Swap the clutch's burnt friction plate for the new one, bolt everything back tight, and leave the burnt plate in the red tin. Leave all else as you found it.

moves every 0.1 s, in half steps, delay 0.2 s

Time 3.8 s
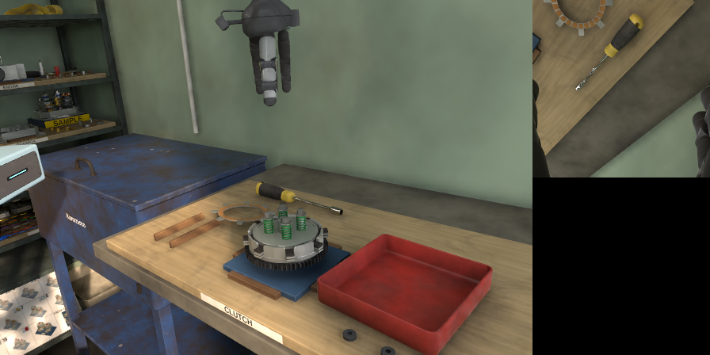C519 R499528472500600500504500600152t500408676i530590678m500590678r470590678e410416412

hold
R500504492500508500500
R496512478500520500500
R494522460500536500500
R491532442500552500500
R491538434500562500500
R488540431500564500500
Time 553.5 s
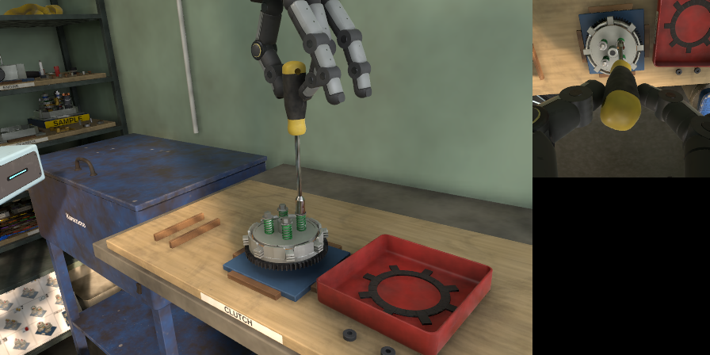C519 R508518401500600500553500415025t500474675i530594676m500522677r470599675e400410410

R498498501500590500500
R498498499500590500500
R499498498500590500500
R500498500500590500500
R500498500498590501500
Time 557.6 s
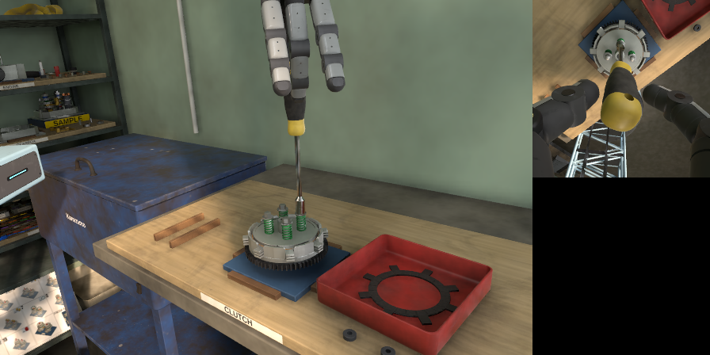C519 R508518401500600500524500403041t500466675i530624657m500531678r470625657e400410413

R500500500500410500500
R500500500501410502500
R500500500501410502500
R500500500500410500500
R500500500500410500500
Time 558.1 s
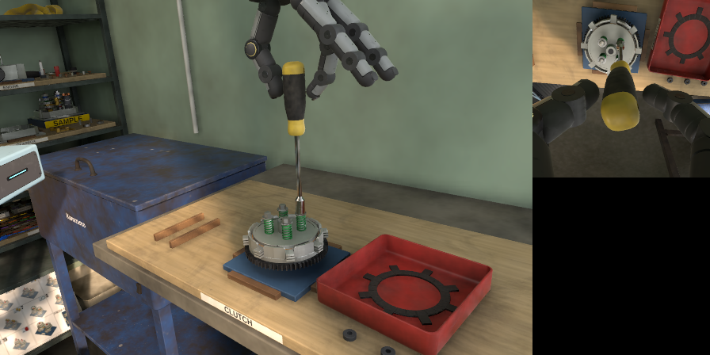C519 R508518401500600500588500452041t500466675i530624657m500531678r470625657e400410407

R500498500500410500500
R501500502500410500500
R500500500500410500500
R498500501500410500500
R500500500501410502500
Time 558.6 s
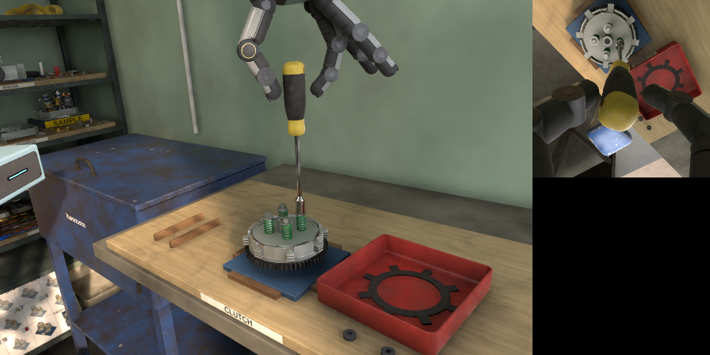C519 R508518401500600499595500531041t500466675i530624657m500531678r470625657e399410403

R500500500501410502500
R500500500500410500500
R498500501500410500500
R498500501500410500500
R500500500500410500500
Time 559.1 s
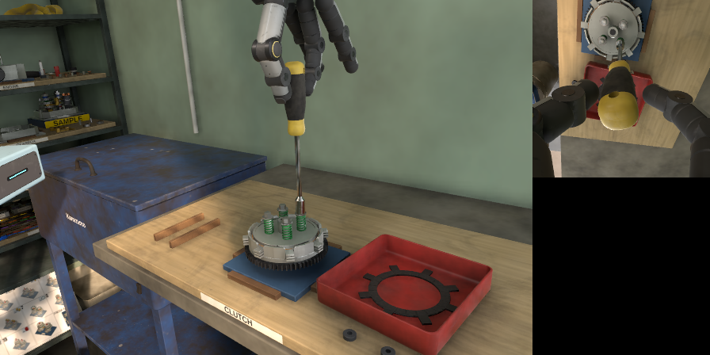C519 R508518402500600500542500591041t500466675i530624657m500531678r470625657e399410397

R499500498500410500500
R500500500500410500500
R500500500500410500500
R500500500500410500500
R498500499500410500500
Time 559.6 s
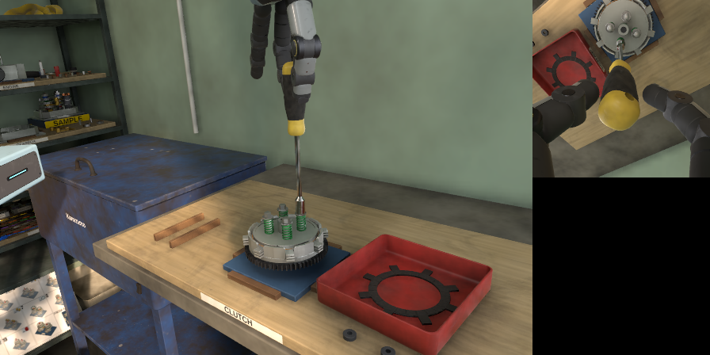C519 R508518402500600500462500593041t500466675i530624657m500531678r470625657e399411392

R498500499500410500500t500502500m500498500
R499500498500410500500t500506500m500494500
R502500499500416500500t500509500m500491500
R500500500500448500500t500501500m500498500
R500500500500480500500t500506499i500496503m500491498r500496504
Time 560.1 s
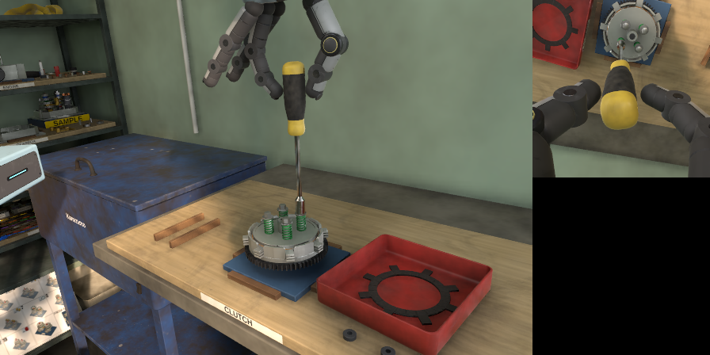C519 R508518401500600500407500537032t500471675i530624657m500526678r470625657e399412386

Rt500501500i500501500m500499500r500501500
Rt500504501m500497501
R500500500500508500500t500503499i500501500m500495499r500500499
R500500500500538500500t500508497i500493506m500486495r500496504
R500500500500570500500t500513495m500479491r500492506
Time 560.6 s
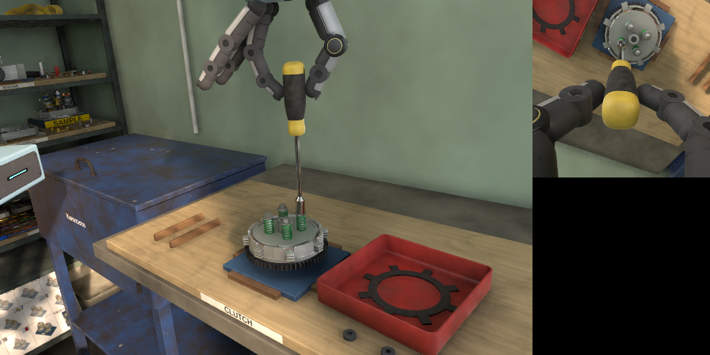C519 R508518401500600500405500530027t500474676i530624657m500524678r470624658e399412385

R500500500500588500500i500492506m500480492r500492507
R498500501500590500500t500513496i500492506m500479493r500492506
R500498500500590500500i500492506r500492505
R500498500500590500500i500492505r500492505
R500500500500590500500i500492505m500480492r500492505
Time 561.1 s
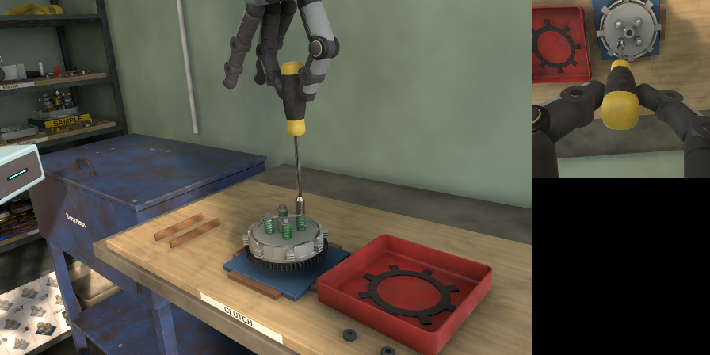C519 R508518401500600500449500586024t500474675i530612667m500522677r470611668e399411391

R499500498500590500500i500492505r500492505
R499500498500590500500i500492505r500492504
R500500500500590500500
R501500502500590500500
R500500500500590500500i500498501r500496502
